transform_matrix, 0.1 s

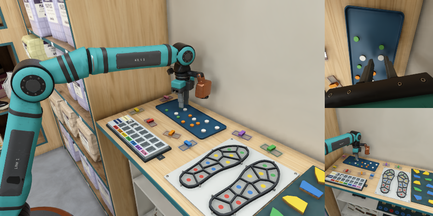R 854 -58 41, 0 0 -100, 93 36 0, 27. Camera 327 -867 523, 41 79 -46, 87 -49 -7
matrix: -0.365 0.931 -0.002 0.854 0.931 0.365 0.001 -0.058 0.002 -0.001 -1.000 0.041; gripper: 0.027

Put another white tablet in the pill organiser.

matrix: -0.362 0.932 0.002 0.860 0.932 0.362 0.002 -0.058 0.001 0.002 -1.000 0.036
